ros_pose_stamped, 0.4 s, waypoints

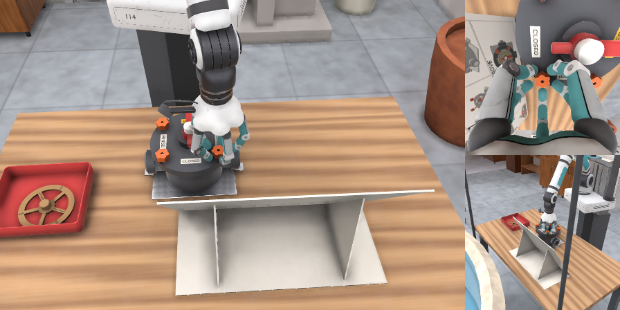R 458 229 130, 0 0 -100, -78 63 0, 37, tips 0 -26 147, 26 -9 146, 16 21 146, -15 22 146, -25 -8 147. Camera 969 345 724, -64 -11 -76, -17 99 1
pose: {position: {x: 0.4585, y: 0.2294, z: 0.1302}, orientation: {x: -0.430, y: 0.903, z: 0.000, w: 0.000}}
gripper: {position: 0.0366}
thumb: {thumb_x: 0.0000, thumb_y: -0.0263, thumb_z: 0.1467}
index: {index_x: 0.0256, index_y: -0.0085, index_z: 0.1463}
middle: {middle_x: 0.0157, middle_y: 0.0208, middle_z: 0.1463}
ring: {ring_x: -0.0154, ring_y: 0.0216, ring_z: 0.1464}
little: {little_x: -0.0252, little_y: -0.0082, little_z: 0.1468}

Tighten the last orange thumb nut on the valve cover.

pose: {position: {x: 0.4582, y: 0.2295, z: 0.1266}, orientation: {x: -0.728, y: 0.686, z: 0.000, w: 0.001}}
gripper: {position: 0.0274}
thumb: {thumb_x: 0.0000, thumb_y: -0.0196, thumb_z: 0.1467}
index: {index_x: 0.0201, index_y: -0.0070, index_z: 0.1463}
middle: {middle_x: 0.0117, middle_y: 0.0163, middle_z: 0.1463}
ring: {ring_x: -0.0125, ring_y: 0.0171, ring_z: 0.1464}
little: {little_x: -0.0187, little_y: -0.0057, little_z: 0.1468}
